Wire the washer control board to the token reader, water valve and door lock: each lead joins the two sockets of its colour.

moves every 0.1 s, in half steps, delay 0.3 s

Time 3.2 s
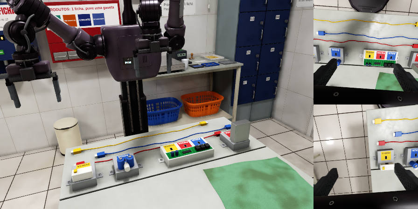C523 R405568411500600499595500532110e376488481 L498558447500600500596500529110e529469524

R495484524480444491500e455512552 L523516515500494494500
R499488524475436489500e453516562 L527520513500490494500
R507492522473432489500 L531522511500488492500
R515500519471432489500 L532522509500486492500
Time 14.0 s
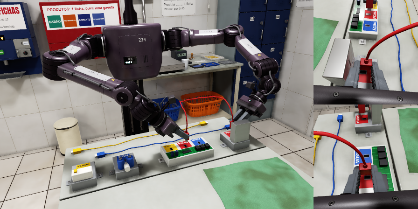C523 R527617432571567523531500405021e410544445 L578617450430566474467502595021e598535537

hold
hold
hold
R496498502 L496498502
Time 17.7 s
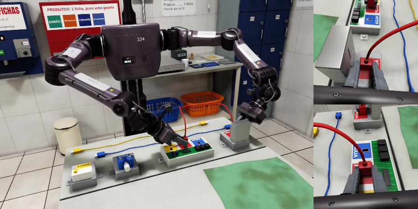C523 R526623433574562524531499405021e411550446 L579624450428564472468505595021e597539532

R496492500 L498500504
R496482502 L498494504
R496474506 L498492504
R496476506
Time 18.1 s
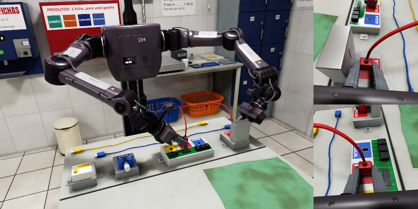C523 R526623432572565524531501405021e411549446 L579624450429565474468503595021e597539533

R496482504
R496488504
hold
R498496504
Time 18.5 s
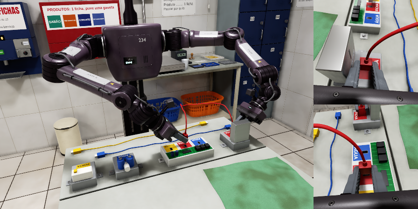C523 R526619432571566523531500405021e409546446 L579624449430566474468503595021e597538534

hold
hold
R496500502
hold
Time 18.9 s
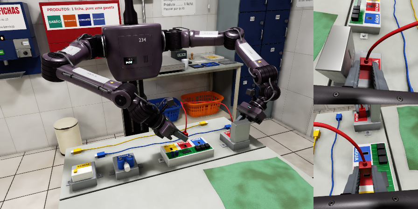C523 R526618432571566523531500405021e409545446 L579624450430566474468503595021e597538534

hold
hold
R496500504
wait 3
R498506504502500492500 L498496504500498500510
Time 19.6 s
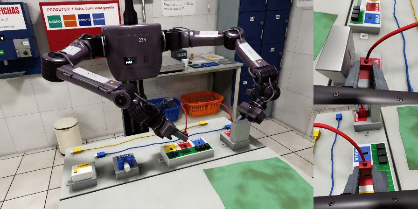C523 R526618432571566523531500405021e409545446 L579624450430566474468503595021e597538535

R498514504503500488500 L498498504500498500505
R498516502502500492500
R498512502
R498510504
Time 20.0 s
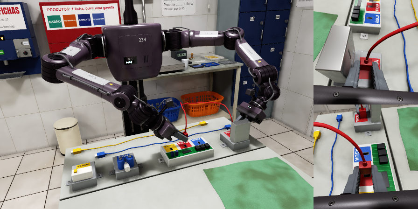C523 R526619433573564524531500405021e408546446 L579624450430566473467504594021e598538535

R498508502 L500500500
R498508498
R498506496
R498502498
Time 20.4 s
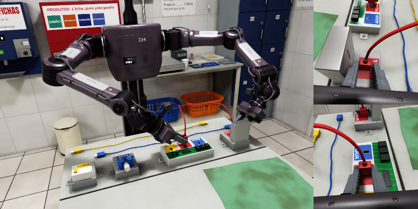C523 R526622433575562525531500405021e408549446 L579623450430566473467504594026e598538535

R498500502
R498500506
R498500506
R496500506
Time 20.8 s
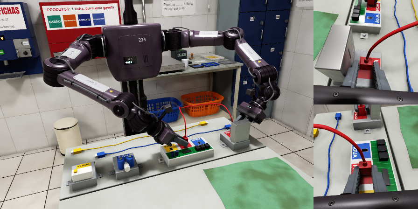C523 R526623432575562525531500405021e409550446 L579624450430566473467503594026e597538535

R496500508
R494500506
R494502506
R496502504
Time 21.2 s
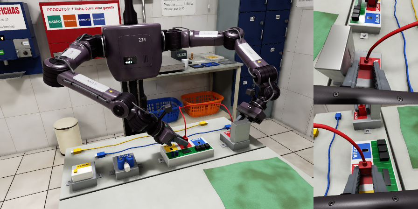C523 R526623432575562524531500405021e409550446 L579624450430566473467503594026e597538535

R496504504
R498508504500500500500
R496512504
R496512504 L498498502
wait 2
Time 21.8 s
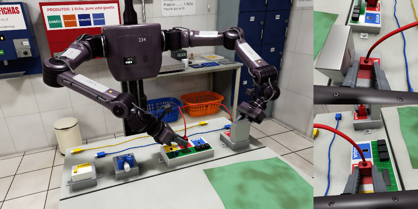C523 R526623432576561524531500405021e408550446 L579624450430566473467503594026e597538535

hold
hold
R496502504
R496500504500500502510
R496500504500500502504
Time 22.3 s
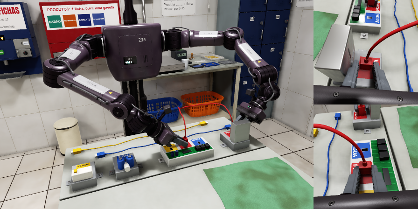C523 R526624432576561524531499405021e408551446 L579624450430566473467503594026e597538534

hold
hold
R498496504
R498488502498500508500
R498482502497500514500
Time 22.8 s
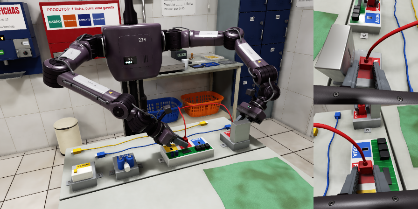C523 R526625433575561524530500405031e408551446 L579624450430566473467503594026e597538535

R498486502
R496494502498500502500
hold
hold
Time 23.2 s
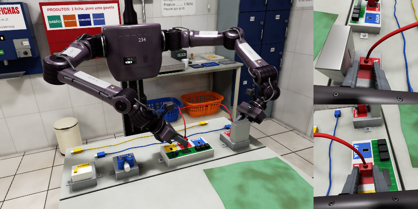C523 R526622433571566523530500405025e410548446 L579624450430566473467503594026e597538535

R498500502500500500475
hold
hold
hold
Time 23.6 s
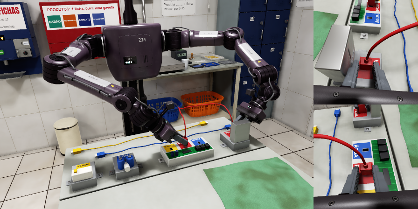C523 R525622433571567523530500405025e409547446 L579624450430566473467503594026e597538535

hold
hold
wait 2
R496502504502498502500
R498506504
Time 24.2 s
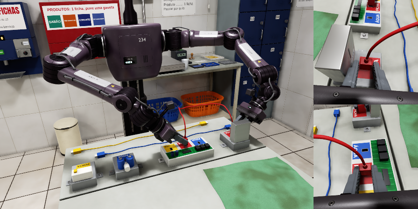C523 R526622432571567522530499405021e410547446 L579624450430566473467503594026e597538535

R498514504
R496524504
R496534504
R498542504
R498538504
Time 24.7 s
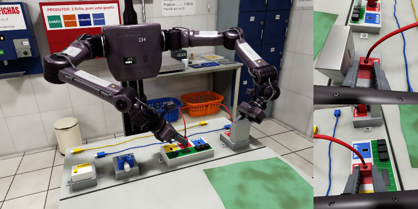C523 R526622432571566523531500405021e410547446 L579624450430566473467503594026e597538535

R496536504
hold
hold
R496522504
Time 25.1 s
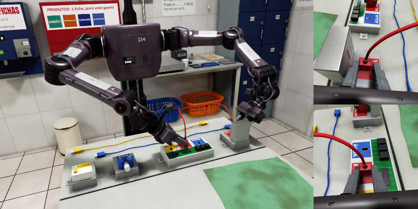C523 R526624432572565523531500405021e411549446 L578623450430567473467503594026e597538534

R496508504
R496502504
R496496504
hold
R496494504
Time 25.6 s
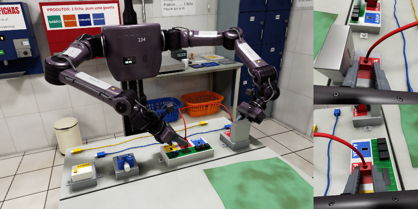C523 R526624432571566523531500405021e411548446 L579624450430566473467503594026e597538534

hold
hold
R496496504502498500510
R496498504502498500505
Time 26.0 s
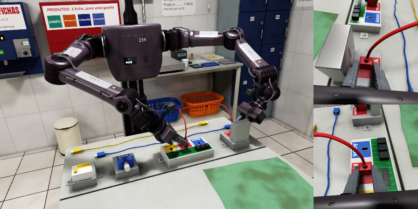C523 R526624432571567523531500405021e411548446 L579624450430566473467503594026e598538535

hold
hold
R492494498 L502496504
R486488497 L510488506
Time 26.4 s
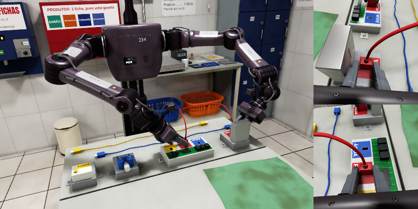C523 R526624433570567524532500405031e411548446 L579624450430566473467503594026e598538535

R478476495 L518476509
R470466497500500500505 L521468515500502498505
R462464508498500506500 L519466529502502492500
R459470524495500516500 L514470545505500484500
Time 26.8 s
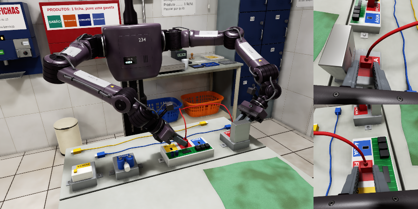C523 R524622432570567524532501405026e410547446 L581622450430566473467503594026e598537535

R454480544491500528500 L501480560509500474500
R447490554488500537500e502442498 L491490570514500465500
R432496541486500543500e514438501 L487498559516500457500
R419500520484500545500e518442503 L488500543518500455500e501496518
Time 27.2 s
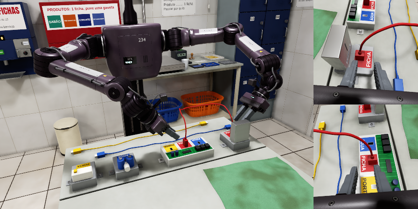C523 R516615435564573522531501405031e403541446 L585616458436573475467504594031e598533541

R408502500486498547500 L489500527518500453500
R400502487486498547500 L493500520518500453500
R399500485486500547500 L495500516516502453500
R396502487486500549500 L495500518516502453500
